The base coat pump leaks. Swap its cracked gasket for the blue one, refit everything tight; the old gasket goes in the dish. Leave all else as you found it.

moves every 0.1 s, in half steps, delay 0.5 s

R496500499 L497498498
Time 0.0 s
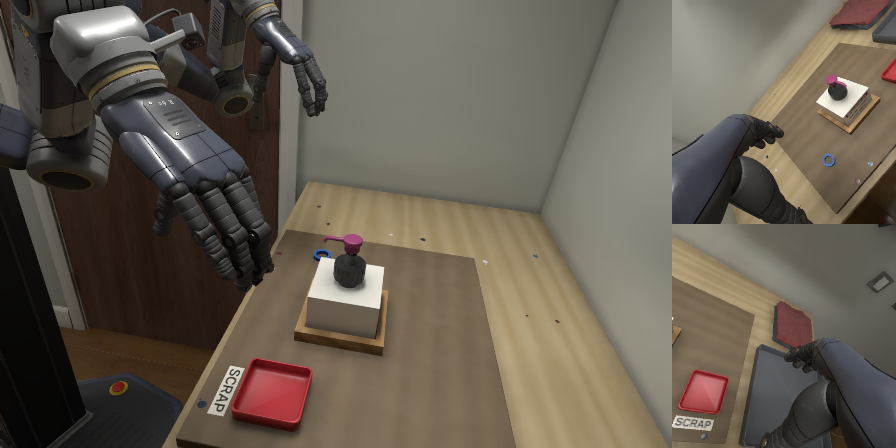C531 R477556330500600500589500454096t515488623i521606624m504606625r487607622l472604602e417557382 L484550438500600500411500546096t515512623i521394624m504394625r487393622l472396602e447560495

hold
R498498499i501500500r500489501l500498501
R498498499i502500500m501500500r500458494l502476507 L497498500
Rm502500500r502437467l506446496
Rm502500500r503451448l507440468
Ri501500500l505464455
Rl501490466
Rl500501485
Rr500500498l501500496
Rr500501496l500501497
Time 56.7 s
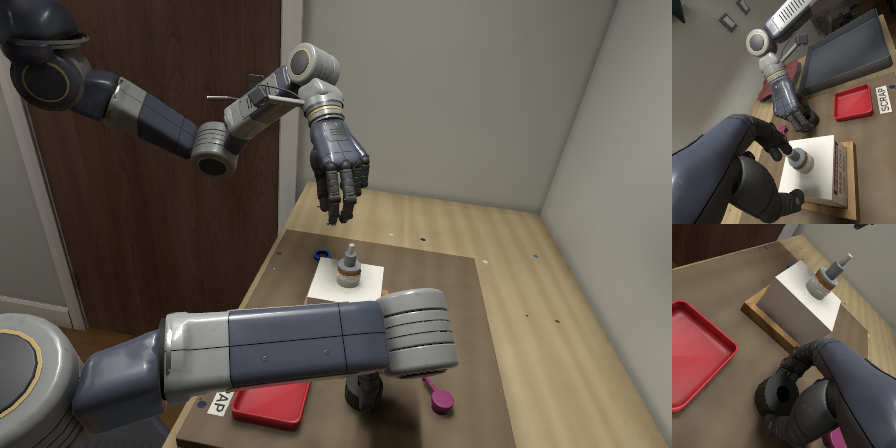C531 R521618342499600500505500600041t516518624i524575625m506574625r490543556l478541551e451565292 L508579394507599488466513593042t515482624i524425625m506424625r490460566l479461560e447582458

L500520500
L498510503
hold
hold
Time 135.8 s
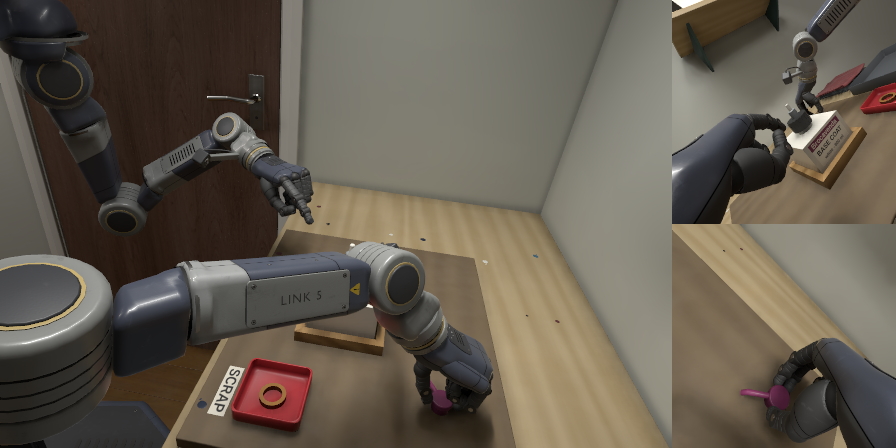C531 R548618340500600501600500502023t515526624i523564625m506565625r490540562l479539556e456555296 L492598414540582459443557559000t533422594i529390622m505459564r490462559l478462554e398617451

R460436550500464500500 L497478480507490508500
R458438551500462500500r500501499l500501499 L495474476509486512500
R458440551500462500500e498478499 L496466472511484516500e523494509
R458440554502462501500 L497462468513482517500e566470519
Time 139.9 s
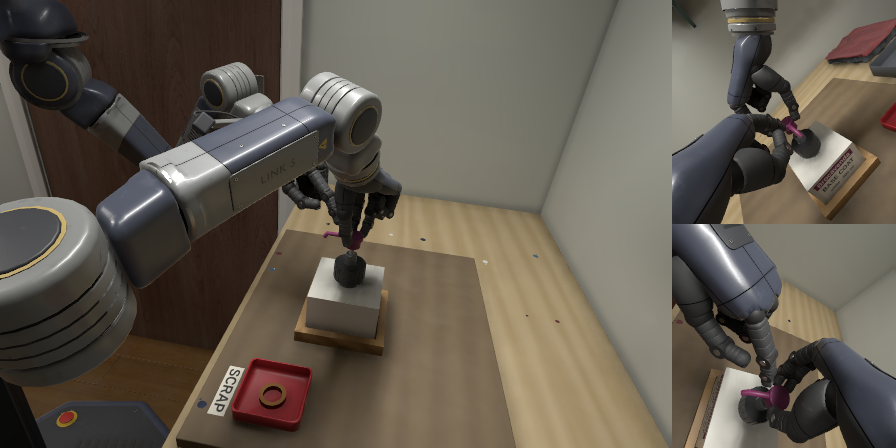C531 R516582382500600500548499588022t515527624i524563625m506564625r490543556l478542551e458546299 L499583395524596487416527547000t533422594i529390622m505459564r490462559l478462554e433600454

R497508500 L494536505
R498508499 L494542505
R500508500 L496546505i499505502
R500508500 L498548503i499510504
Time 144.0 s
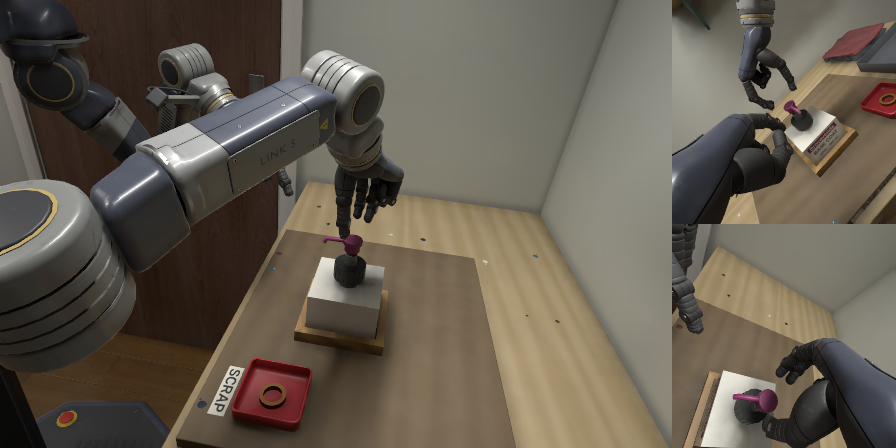C531 R515575381500600500548500588054t515512624i524581626m506581626r490541559l478539554e458543298 L478579409524596486416528546000t533422594i529390621m505459564r490462559l478462554e425605459

R487486483r500501502
R493492490
hold
hold
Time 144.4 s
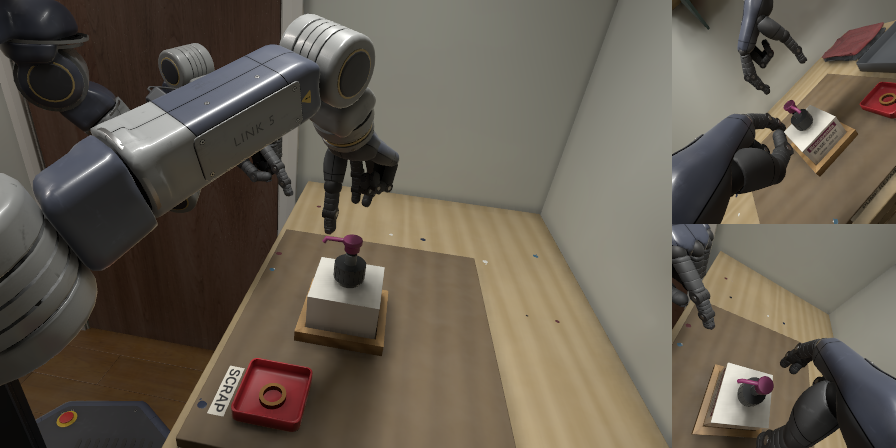C531 R511567373500600501548499588080t515499624i523594626m506594625r490539563l478539557e454539292 L478579409524596486416527546000t533422594i529390621m505459564r490462559l478462554e425605459

hold
hold
hold
R497500500
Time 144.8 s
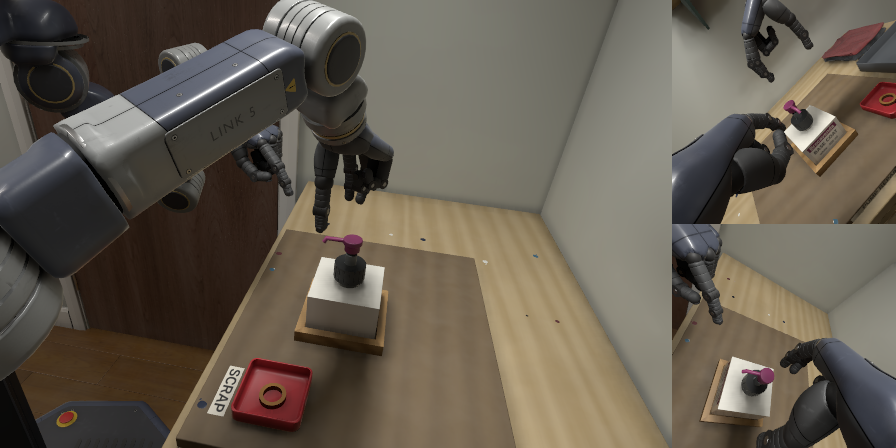C531 R509564369500600501548499588080t515499624i523594626m506594625r490540566l479539559e451538288 L478579409524596486416527546000t533422594i529390621m505459564r490462559l478462554e426605459

hold
hold
hold
hold
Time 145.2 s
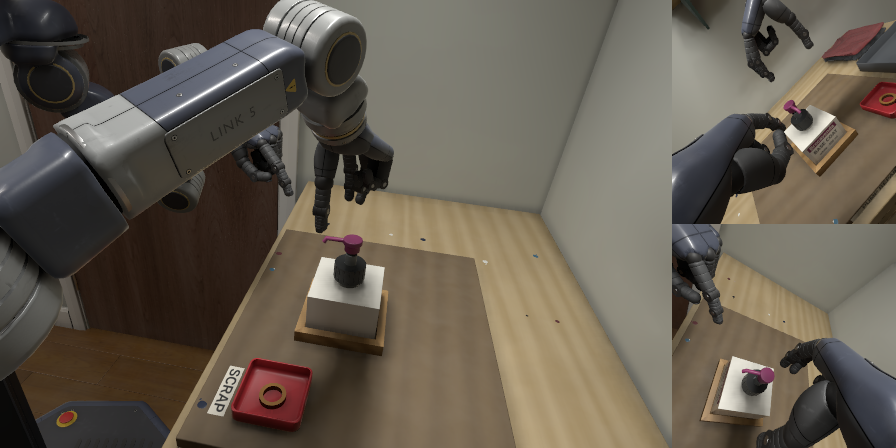C531 R509564369500600501548500588080t515499624i523594626m506594625r490540566l479539559e451538288 L478579409524596487416527546000t533422594i529390621m505459564r490462559l478462554e426605459

hold
hold
hold
hold
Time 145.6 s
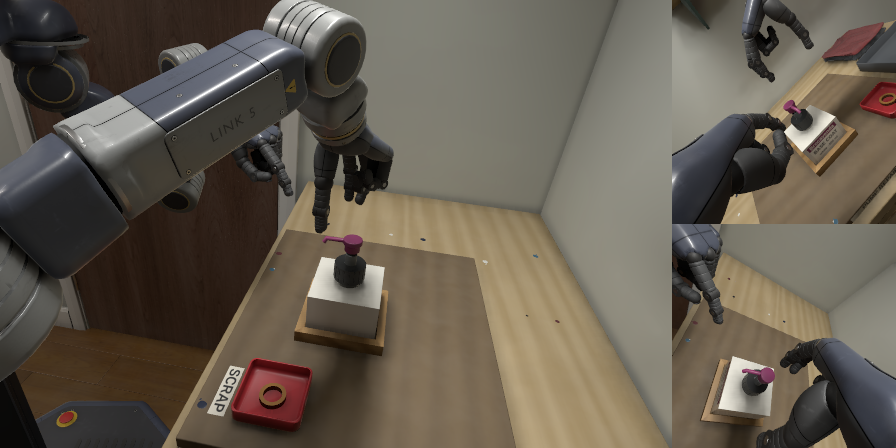C531 R509564369500600501548500588080t515499624i523594626m506594625r490540566l479539559e451538288 L478579409524596486416527546000t533422594i529390621m505459564r490462559l478462554e426605459

done
